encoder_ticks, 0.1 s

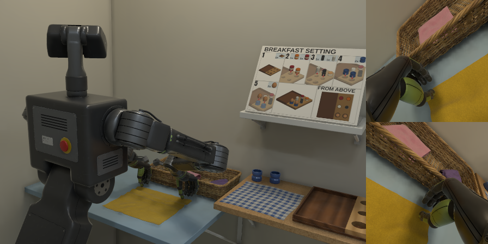R joints 64 25 -98 88 22 -61 87, 545 -69 27, 8 1 -100, 100 1 8, 17, tips 15 30 125, 21 63 125, 4 63 125, -12 63 121, -28 65 109. L joints 57 38 -89 93 20 -57 78, 542 162 25, 7 0 -100, -100 -2 -7, 17, tips 15 -31 124, 21 -63 125, 4 -63 125, -12 -63 121, -27 -65 109. Torso joints 472. Base. Camera -708 -872 707, 81 53 -23, 55 -83 2
2779,2332,928,3046,2294,1357,3039,17,15,30,125,21,63,125,4,63,125,-12,63,121,-28,65,109,2700,2485,1039,3103,2280,1401,2935,17,15,-31,124,21,-63,125,4,-63,125,-12,-63,121,-27,-65,109,472,0,0,2048

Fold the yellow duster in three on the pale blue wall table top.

2779,2346,920,3084,2215,1339,3091,17,15,30,124,20,63,125,4,63,125,-12,63,122,-28,65,109,2686,2498,1046,3139,2194,1386,2979,17,15,-31,124,21,-62,125,4,-64,125,-12,-63,121,-27,-65,109,474,0,0,2048
